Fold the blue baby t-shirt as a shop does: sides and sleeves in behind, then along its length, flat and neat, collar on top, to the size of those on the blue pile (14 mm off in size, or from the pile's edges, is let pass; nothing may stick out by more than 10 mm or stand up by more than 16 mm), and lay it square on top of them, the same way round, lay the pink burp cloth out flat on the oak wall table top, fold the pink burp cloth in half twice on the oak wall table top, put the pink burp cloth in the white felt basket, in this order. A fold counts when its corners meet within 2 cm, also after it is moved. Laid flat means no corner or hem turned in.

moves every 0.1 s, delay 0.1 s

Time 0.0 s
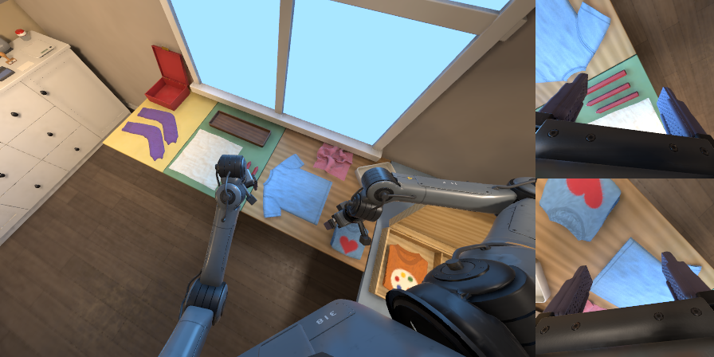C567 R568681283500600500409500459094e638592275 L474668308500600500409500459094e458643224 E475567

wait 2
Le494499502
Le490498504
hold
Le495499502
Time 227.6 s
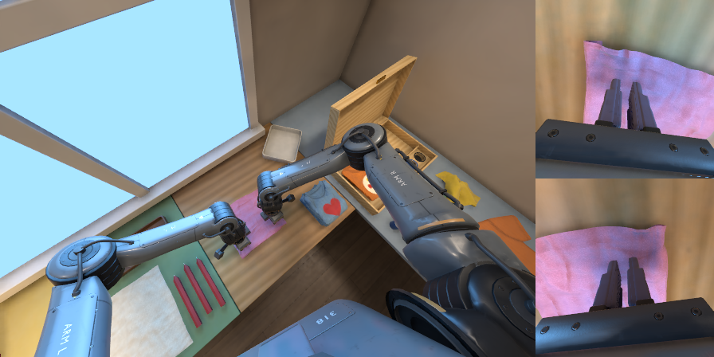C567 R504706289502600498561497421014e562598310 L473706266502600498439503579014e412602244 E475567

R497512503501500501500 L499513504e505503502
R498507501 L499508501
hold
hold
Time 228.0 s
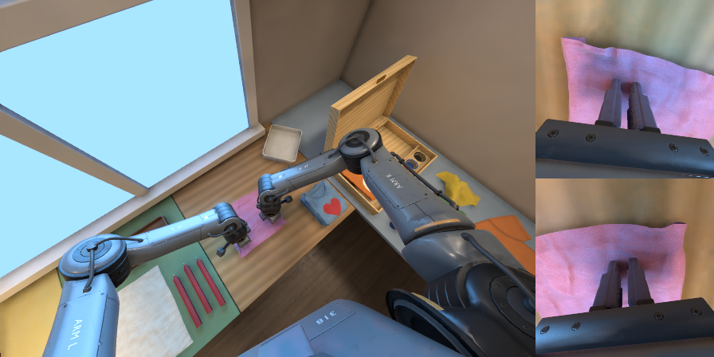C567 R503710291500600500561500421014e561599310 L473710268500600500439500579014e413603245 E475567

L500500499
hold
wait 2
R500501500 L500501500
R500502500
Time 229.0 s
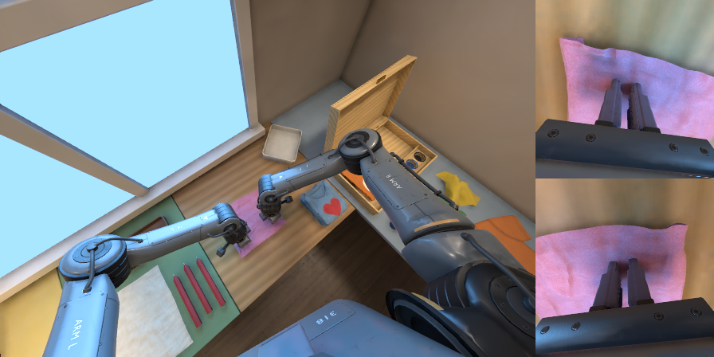C567 R503711291500600500561500421014e561600309 L473711267500600500439500579014e413603244 E475567

R502500497 L503501497
R505500494 L505501494
R507501491 L507501491
R510501488 L510502487
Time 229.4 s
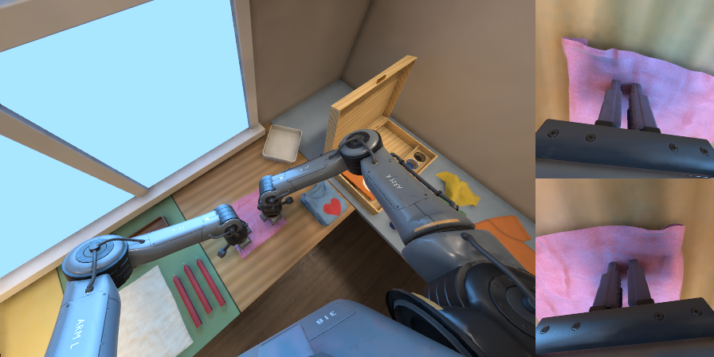C567 R504711289500600500561500421014e563600309 L474711266500600500439500579014e414604244 E475567

R512500484 L512502484
R514501481 L514502480
R516501480 L516502478
R516501479 L517502477
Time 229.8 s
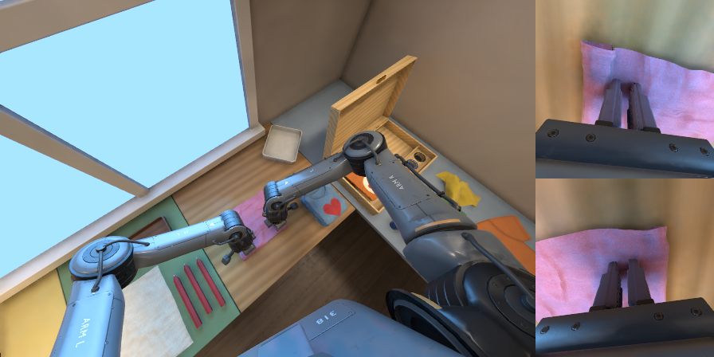C567 R509711283500600500561500421014e566602309 L478711260500600501439500579014e415606244 E475567

R517502478 L518502477
R517502478 L517502477
R517502478 L516502478
R516502479 L516502478
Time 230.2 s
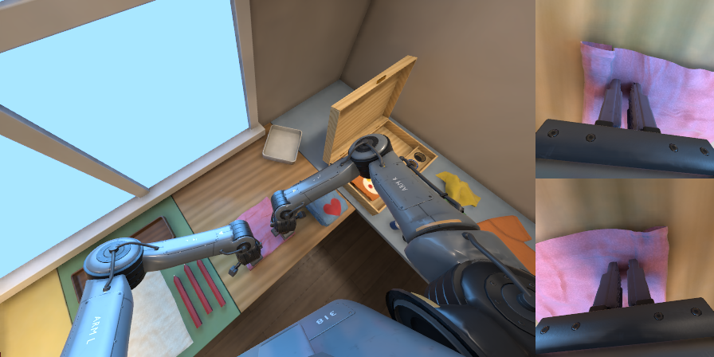C567 R515711274500600500561500421013e570604308 L485711251500600500439500579014e418610243 E475567

R516502480 L516502479
R515502480 L515501480
R514502481 L514501481
R513502484 L512502483
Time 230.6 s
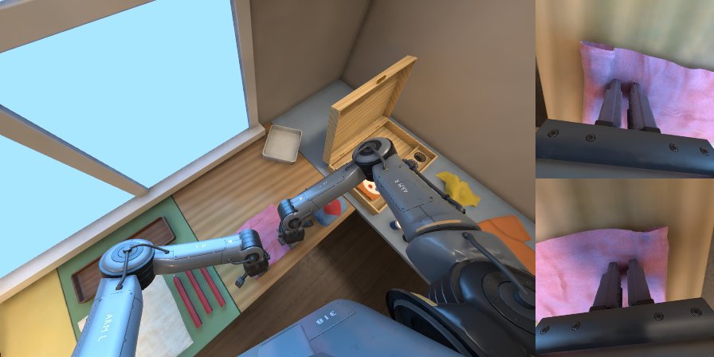C567 R522711265500600500561500421013e575606306 L492711242500600500439500579014e424615243 E475567

R511502487 L510502486
R509502489 L509501488
R507502491 L507501490
R505502493 L504501493
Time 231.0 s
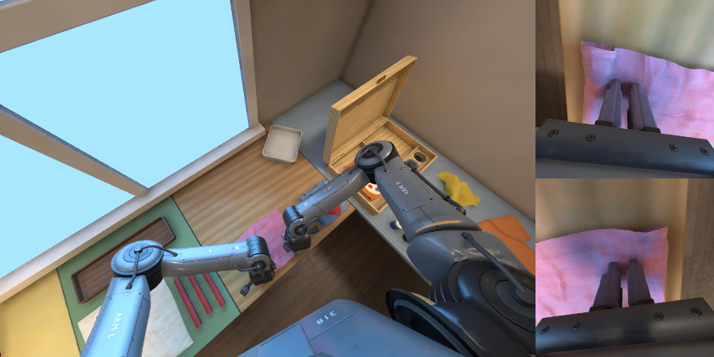C567 R526711260500600500561500421013e576608306 L496711237500600500439500579014e426617242 E475567

L502501497
hold
hold
R502502498 L501501498
R503502497 L502502497
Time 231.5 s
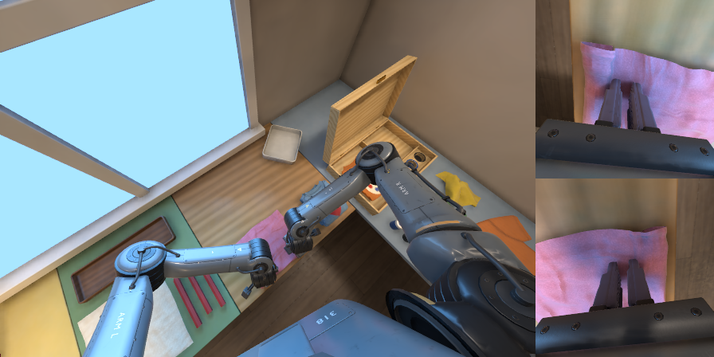C567 R527711259500600500561500421013e577608305 L497711236500600500439500579014e427618242 E475567

R505502495 L505502494
R507502492 L507502491
R509502489 L509501488
R511502487 L510501487
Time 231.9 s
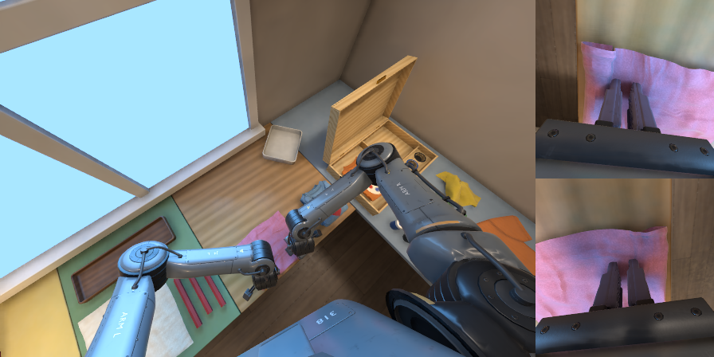C567 R529711257500600500561500420013e578609304 L499711233500600500439500579014e429619242 E475567

R511502486 L510502487
R511502487 L510502487
R510502488 L510502487
R509502489 L508501488
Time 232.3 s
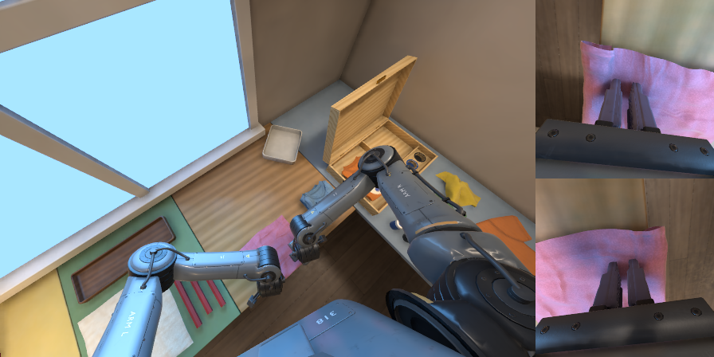C567 R533711251500600500561500421013e580611303 L503711228500600500439500579014e433622241 E475567

R507502491 L507501490
R505502492 L505502493
R504502495 L503502495
R502501497 L502501497
